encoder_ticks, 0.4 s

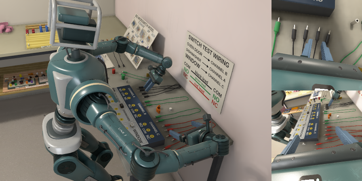R joints 64 76 -68 82 153 -93 83, 404 -327 991, -16 92 -36, 98 17 0, 110. L joints 84 25 -105 59 110 -104 26, 467 213 839, -57 7 -82, 13 99 -1, 27. Torso joints 355. Base. Camera -98 -1016 1750, 31 76 -57, 93 -35 3
2771,2907,1270,2976,3787,992,2998,110,3008,2332,857,2718,3303,860,2345,27,355,0,0,2048

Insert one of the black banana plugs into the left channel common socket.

2771,2906,1270,2975,3786,992,2998,110,3001,2327,857,2708,3299,864,2341,27,355,0,0,2048
